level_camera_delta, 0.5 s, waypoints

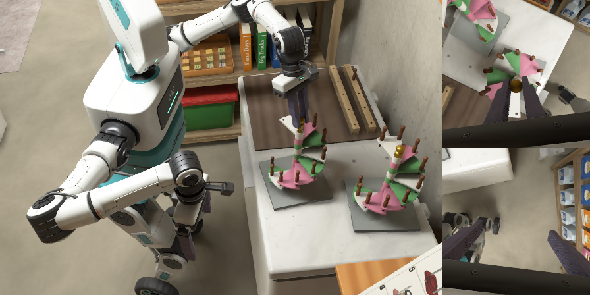R -119 994 581, 0 100 0, -26 0 -97, 128. L 172 953 912, 15 97 -19, -78 0 -62, 22. Base. Camera 1248, -5 76 65, 100 6 0

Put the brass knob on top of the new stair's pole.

R500500500 L500525500500500500487 B500500500
